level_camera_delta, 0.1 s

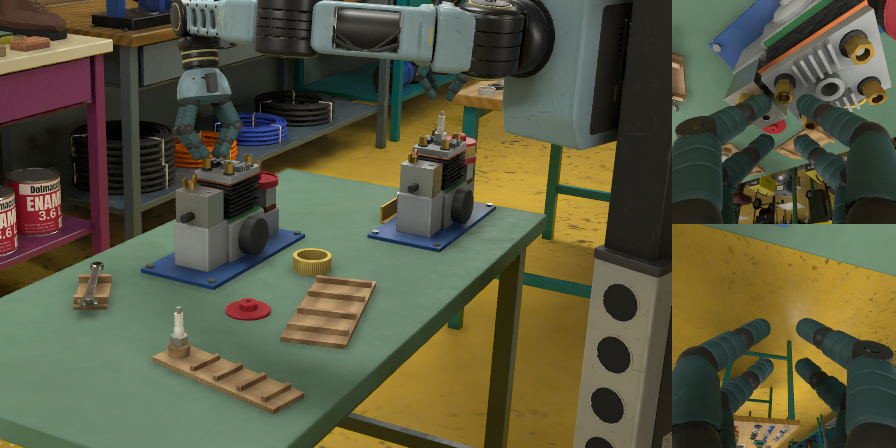R 233 429 2150, 7 96 29, -97 0 23, 19, tips 19 -18 131, 19 17 131, -19 17 131, -19 -17 131. L -192 454 1703, 14 96 -26, 88 0 47, 18, tips 19 17 131, 19 -17 131, -19 -16 131, -19 16 131. Base. Camera 648, 1 32 95, 100 -3 0

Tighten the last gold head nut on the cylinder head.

R500500500500500500499t500500500i500499500m500500500r500500500 L508500507500428500501t500499500i500500500m500498501r500500500 B500500500
